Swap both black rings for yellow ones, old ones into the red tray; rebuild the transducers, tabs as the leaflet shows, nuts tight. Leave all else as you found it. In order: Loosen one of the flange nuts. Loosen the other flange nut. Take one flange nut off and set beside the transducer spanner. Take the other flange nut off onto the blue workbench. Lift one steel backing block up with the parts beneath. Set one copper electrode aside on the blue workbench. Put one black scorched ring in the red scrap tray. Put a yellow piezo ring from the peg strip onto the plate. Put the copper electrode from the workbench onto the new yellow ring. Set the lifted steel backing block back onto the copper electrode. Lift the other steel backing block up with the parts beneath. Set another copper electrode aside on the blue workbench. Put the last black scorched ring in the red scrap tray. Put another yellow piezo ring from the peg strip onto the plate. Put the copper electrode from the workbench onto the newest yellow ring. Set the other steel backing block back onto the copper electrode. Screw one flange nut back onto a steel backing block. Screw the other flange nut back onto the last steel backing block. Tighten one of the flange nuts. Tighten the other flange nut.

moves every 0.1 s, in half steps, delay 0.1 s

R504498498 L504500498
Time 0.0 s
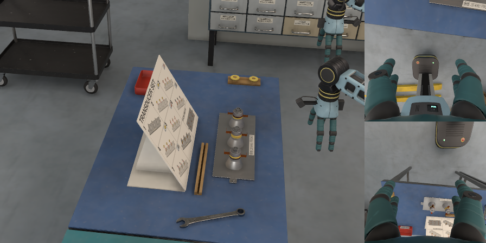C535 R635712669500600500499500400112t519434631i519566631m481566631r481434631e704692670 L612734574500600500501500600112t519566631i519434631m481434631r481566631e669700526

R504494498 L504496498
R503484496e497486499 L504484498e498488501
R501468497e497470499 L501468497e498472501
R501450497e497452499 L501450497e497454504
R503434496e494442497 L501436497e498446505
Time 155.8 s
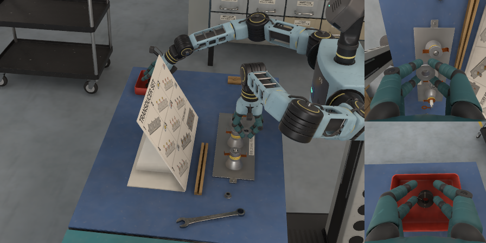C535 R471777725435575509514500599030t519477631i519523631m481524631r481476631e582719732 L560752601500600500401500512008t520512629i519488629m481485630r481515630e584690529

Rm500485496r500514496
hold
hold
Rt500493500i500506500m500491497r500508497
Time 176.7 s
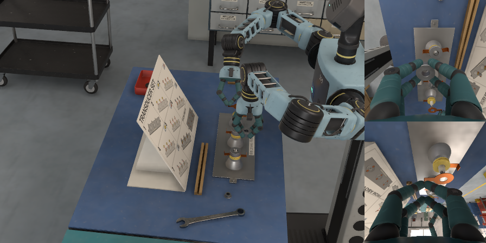C535 R549759655495582443600500490000t519492629i519504628m481505630r481494630e599711746 L560752601500600500401500512008t520512629i519488629m481485630r481515630e583690529

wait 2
R502502500500498500500
R504506497
R504514497
R504522497
R502528500
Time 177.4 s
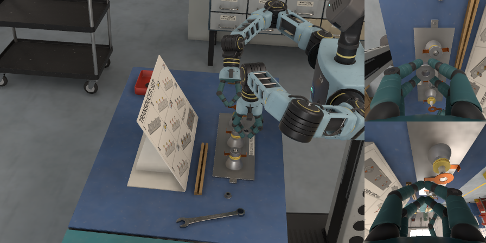C535 R549760654495582443600500491000t519492629i519504628m481505630r481494630e599711746 L560752601500600500401500512008t520512629i519488629m481485630r481515630e583690529

R502530500
R502530500
R502528500
R502520500
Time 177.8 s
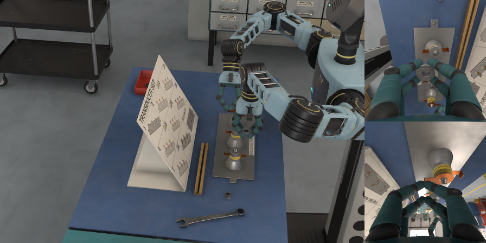C535 R549765654495582443600500491000t519492629i519504628m481505630r481494630e599713746 L560752601500600500401500512008t520512629i519488629m481485630r481515630e583690529

hold
hold
hold
hold
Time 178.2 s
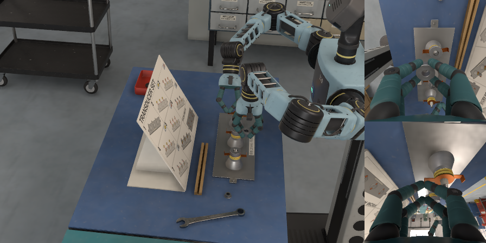C535 R549767654495582443600500491000t519492629i519504628m481505630r481494630e598714746 L560752601500600500401500512008t520512629i519488629m481485630r481515630e583690529

Rt500506498i500491496m500487494r500513494
R500498500t500502499i500497498m500496498r500504498
Rt500499500i500501500m500501500r500499500
Rt500497500i500503500m500503500r500497500
Rt500497500m500503500r500497500
L502500502
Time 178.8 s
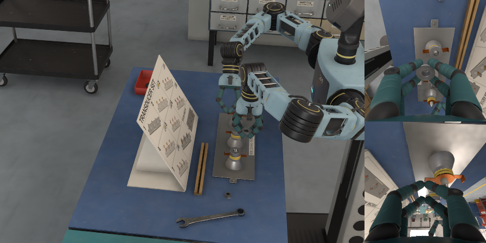C535 R549767654495582443600500491000t519491629i519507629m481507630r481492631e598714746 L560752601500600500401500512008t520512629i519488629m481485630r481515630e583690529

R502484498t500501500i500502500m500502500r500498500 L500502514
R502468500t500500501i500503501m500504500r500496500 L501504532
R502444502501496504500t500499501i500503501m500504500 L501508557
R506432509503488508500t500497501i500504501m500504500r500497500 L501512581
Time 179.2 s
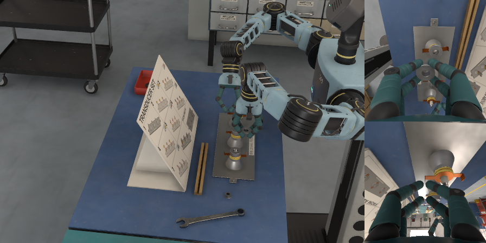C535 R549765654495582443600500491003t519490629i519509629m481510630r481489630e598713746 L560753603500600500401500512008t520512629i519488629m481485630r481515630e582690530

R513440532512460526500t500497501i500504502m500503501 L501516603
R524462557521428543500r500498501e531486515 L500520622
R531486580528400558500 L500522634
R535504592532384562500i500501500 L501522640e459502634
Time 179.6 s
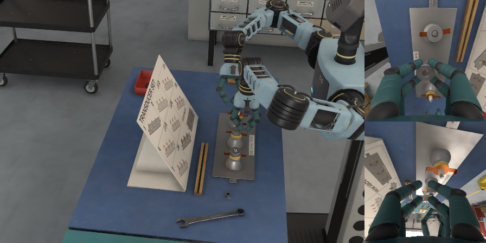C535 R550757658495584446599510507010t519487631i519513631m481514631r481486631e601711747 L559755616500600499401500512008t520512629i519488629m481485630r481515630e575688543

R538514595534374561500t500499500i500501500 L501522642e468506637
R538520595536370557500 L501522640
R538522595535368553500 L501522630
R538522595534366547500 L501520615
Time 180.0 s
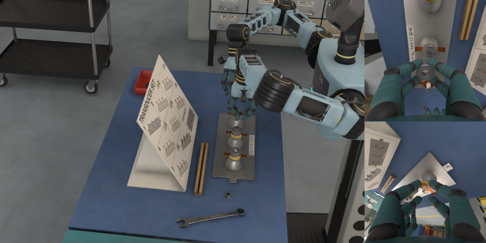C535 R555758672496591458569532565012t519486631i519514631m481514631r481485631e609711751 L559759638500600499401501512008t520512629i519488629m481485630r481515630e569689564

R538522597533364543500 L501516593
R538522597534362537500 L501512571
R538522595534360533500 L501506544
R538522595535358527500
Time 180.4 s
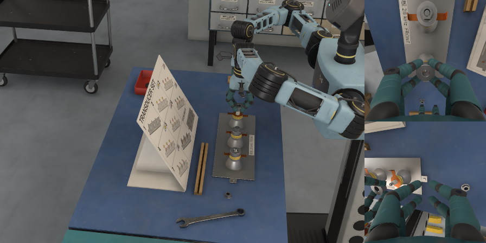C535 R561761687497596472502528596013t519485631i519514631m481514631r481485631e618714754 L559761654500600499401501512008t520512629i519488629m481485630r481515630e569692579

R538522595534358521500
R538526595533358515500
R535542590530368509500
R531558578525384504500
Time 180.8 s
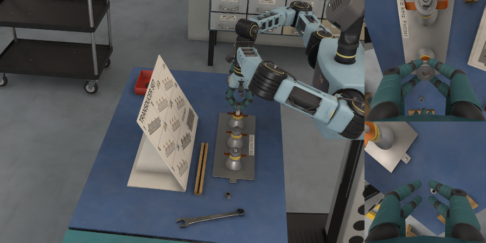C535 R566765702498599488434508575013t519485631i519514631m481514631r481485631e627716756 L559762657500600500401500512008t520512629i519488629m481485630r481515630e569693582

R523568555518418501500
R515566532512450500500
R509548515
R505528505
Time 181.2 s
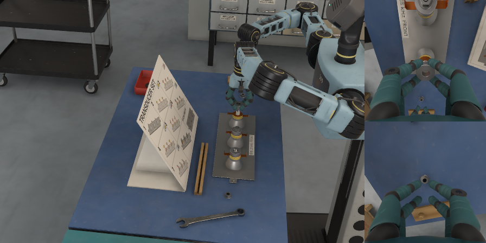C535 R570775713500600499405500532013t519485631i519514631m481514631r481485631e633717756 L559762657500600500401500512008t520512629i519488629m481485630r481515630e569693582

R504512501502496502500
hold
hold
R502498498
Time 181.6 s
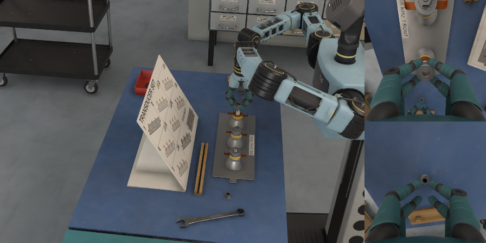C535 R570778714500600500404500529013t519485631i519514631m481514631r481485631e634717756 L559762657500600500401500512008t520512629i519488629m481485630r481515630e569693582

hold
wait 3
Rt500494500i500507500m500507500r500494500 L502508498
L502518498
R502504500500504498500t500495500 L502528498
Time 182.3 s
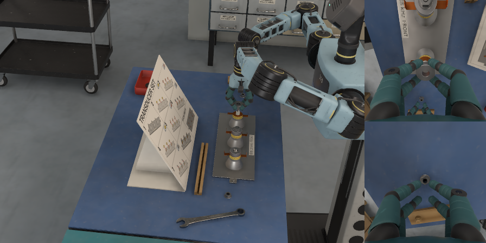C535 R570778714499600500404499529015t519484631i519516631m481515631r481484631e634717756 L559762657500600500401500512008t520512629i519488629m481485630r481515630e569693582

R504510499500508498500 L504532497
R504516499 L504532497
R504518499 L504530497
R502520500 L502522498
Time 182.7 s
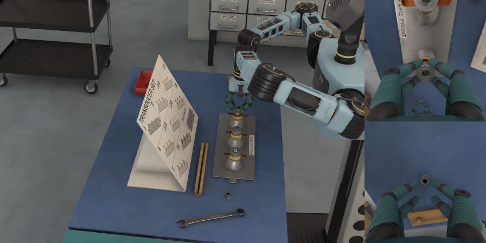C535 R570779714500600500405500532026t519479631i519521631m481521631r481479631e634717756 L559767657500600500401500512008t520512629i519488629m481485630r481515630e568695582

R502520498
R502514498
hold
hold
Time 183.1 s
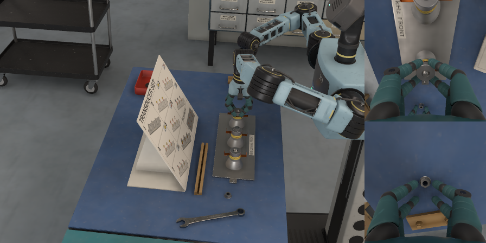C535 R571782714500600500405501532026t519479631i519521631m481521631r481479631e633717756 L559770657500600500401500512008t520512629i519488629m481485630r481515630e568696583

hold
hold
Rt500510500i500490500m500494500r500506500 Lt499495498i500510496m500512495r500488495
Lt499503500i500500499m500503498r500497498
Rt500505500i500495500m500494500r500506500 Lt499511501i500490501m500493500r500507500
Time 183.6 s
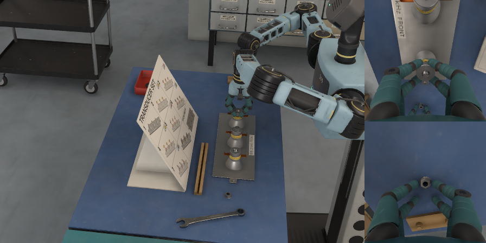C535 R571783714500600500405500532022t519481631i519520631m481520631r481480631e633717756 L559770657500600500401500512008t520512629i519488629m481485630r481515630e568696583

Rt500499500i500500499m500494500r500506500 Lt499513502i500486502m500490501r500510501
Rt500503499i500495498m500497499r500503499 Lt499512501i500486501m500489501r500511501
Rt500507498i500490497m500493497r500507497 Lt499505501i500492501m500493501r500507501
Rt500509497i500488496m500492496r500508496 Li500497500m500497500r500503500
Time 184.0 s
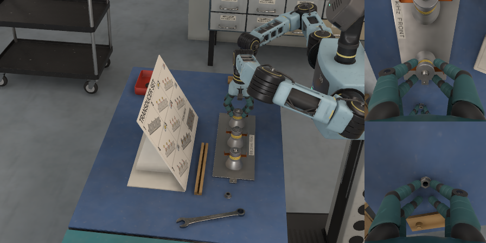C535 R571783714500600500405500532015t519485631i519516631m481513631r481487631e633717756 L559770656500600500401500512032t519525631i519476631m481476631r481524631e568696583

hold
Ri500488496
hold
hold
hold
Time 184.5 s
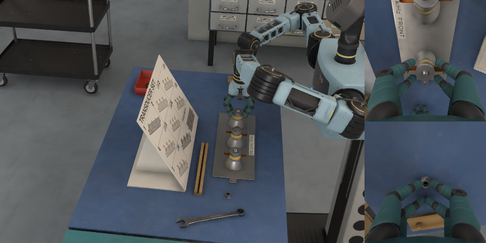C535 R571783714500600500405500532012t519487631i519515631m481507628r481493628e633717756 L559770657500600500401500512036t518526631i519474631m481474631r481526631e568696583

L502492498
L502476498
R502490498 L502460498
R502474498 L502444498
R501446494 L496446476500514500500
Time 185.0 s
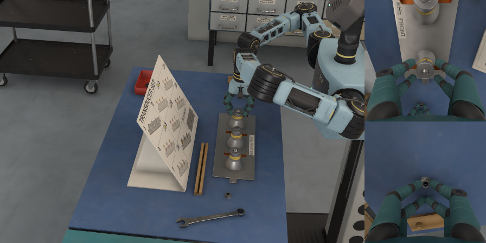C535 R571783714500600500405500532012t519487631i519515631m481507628r481493628e633717756 L559767657500600500401500512036t518526631i519474631m481474631r481526631e568695582

R498414486500496500500 L482458442500536500500
R492396463500482500500 L470474402500562500500
R482392426502462500500 L456490369500584500500
R472412389502442500500 L449500350500596498500
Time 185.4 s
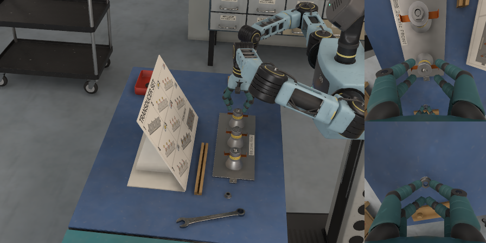C535 R570772712500600499405500531012t519487631i519515631m481507628r481493628e633717756 L557760651499600500403499526036t518526631i519474631m481474631r481526631e568693575

R463442360502424500500 L448504342498602498500
R460470340500414498500e331476449 L447506338498604500500
R458488331500410498500e326476429 L447508338498606500500
R458496333498410500500e338476413 L450508342498602500500
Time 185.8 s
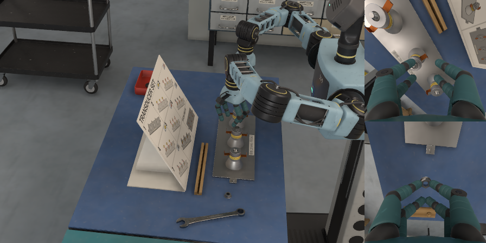C535 R564761691500600501400500491012t519487631i519515631m481507628r481493628e606713750 L547760625500600501433499574036t518526631i519474631m481474631r481526631e570697549

R461498338498414500500 L453506350498598500500
R469500359498424500500 L460506369498584500500
R475500386498440500500 L468504394498568500500e534514434
R483500420498458500500 L478504427498548500500
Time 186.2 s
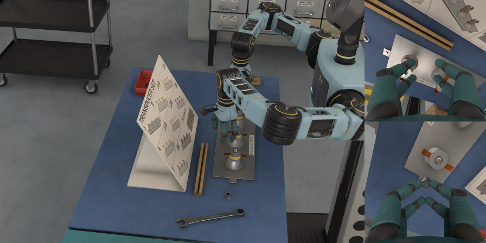C535 R558761670501600501411501454012t519487631i519515631m481507628r481493628e590711739 L541761605500600501472499596036t518526631i519474631m481474631r481526631e574700536

L489502457
hold
R501500494
R502500498498498502500
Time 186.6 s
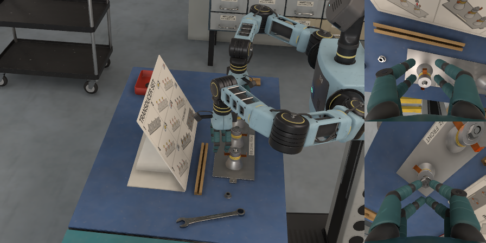C535 R556761661501600501421501439012t519487631i519515631m481507628r481493628e582710732 L538762596500600500492500600036t518526631i519474631m481474631r481526631e577701531

hold
hold
hold
hold
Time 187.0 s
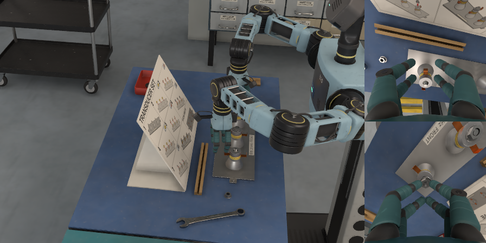C535 R556761660500600500421500438012t519487631i519515631m481507628r481493628e582710732 L538762596500600500492500600036t518526631i519474631m481474631r481526631e578701531

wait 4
R502498502
hold
hold
R502500502
hold
hold
L502504502t500495500i500505500m500504500r500496500
L502512502
L502524502t500495500i500505500m500504500r500496500
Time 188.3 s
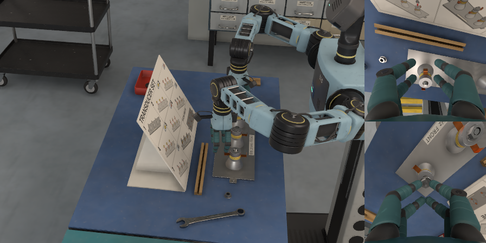C535 R556761661500600500421500438012t519487631i519515631m481507628r481493628e582710732 L538762596500600500492500600032t518524631i519476631m481475631r481525631e577701531

L502534502t500496500i500504500m500504500r500496500
L502540502t500499500i500501500m500501500r500499500
L502540500t500496499i500506499m500506499r500494499
L502530500t500499500i500501500m500502500r500498500
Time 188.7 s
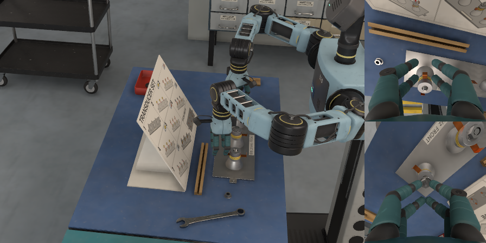C535 R556761661500600500421500438012t519487631i519515631m481507628r481493628e582710732 L538767596500600500492500600024t518520631i519480631m481479631r481521631e577703531

Lt500497499i500504499m500504499r500496499
Lt500501501i500499501m500500501r500500501
hold
hold
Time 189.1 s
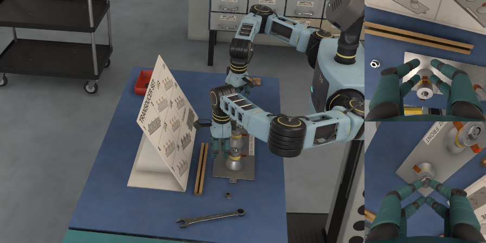C535 R556761661500600500421500438012t519487631i519515631m481507628r481493628e582710732 L538770596500600500492500600021t518519631i519481631m481481631r481519631e576704531

hold
Lt500494500i500506500m500505500r500495500
hold
Lt500494500i500506500m500506500r500495500
Lt500497499i500503499m500503499r500498499
Lt500495498i500506498m500506498r500494498
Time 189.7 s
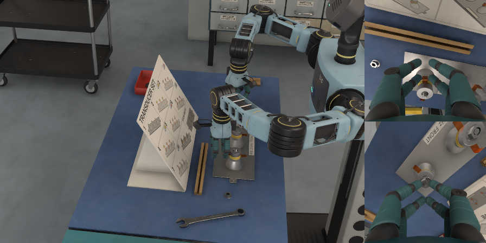C535 R556761661500600500421500438012t519487631i519515631m481507628r481493628e582710732 L538770596500600500492500600011t518513632i519486631m481485631r481515631e576704531

Lt500499500i500502500m500502500r500497500
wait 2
Lm500502500
Lm500503500
Lr500497500
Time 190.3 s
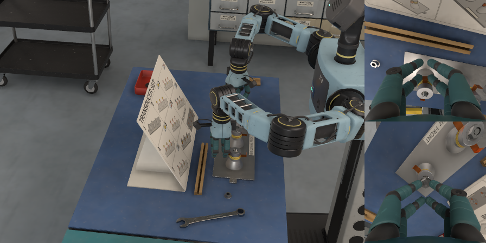C535 R556761661500600500421500438012t519487631i519515631m481507628r481493628e582710732 L538770596500600500492500600006t518512631i519489631m481487632r481513632e576704531

Lm500503499
Lr500497499
Lr500497499
Lm500503499
L502498502500506500500r500496499
L501498506500512500500m500504498r500496498
L501500508500518500500
L502500510500522500500
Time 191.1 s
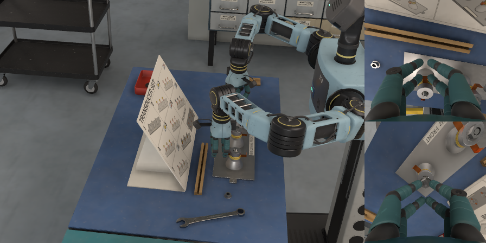C535 R556761661500600500421500438012t519487631i519515631m481507628r481493628e582710732 L538770597500600500496500600006t518512631i519489631m481487632r481512632e576704531

L502500512500522500500m500505498r500496498
L502498512500522500500
hold
hold
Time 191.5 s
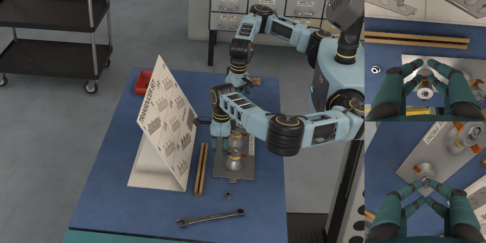C535 R556761661500600500421500438012t519487631i519515631m481507628r481493628e582710732 L538770598500600500507500600006t518512631i519489631m481487631r481512631e575704532

hold
Lr500495499
Lm500506498
hold
Lt500505500i500494500m500500498r500500498
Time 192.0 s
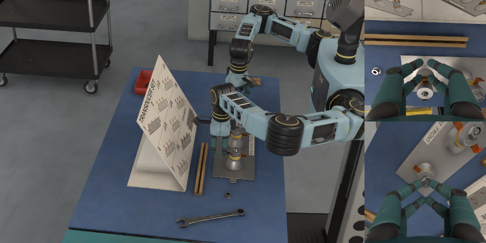C535 R556761661500600500421500438012t519487631i519515631m481507628r481493628e582710732 L538770599500600500510500600006t518512631i519489631m481488631r481512632e575705533

Lt500514500i500485500m500489499r500511499
Lm500487499r500514498
Lm500488500
Lr500507500
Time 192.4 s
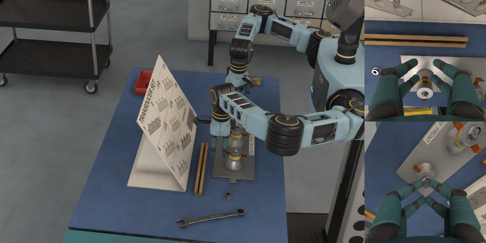C535 R556761661500600500421500438012t519487631i519515631m481507628r481493628e582710732 L538770599500600500509500600031t518524632i519477631m481478630r481522630e575705533

Lm500497501
hold
Lr500500501
L502498500
L502484500
L502470500
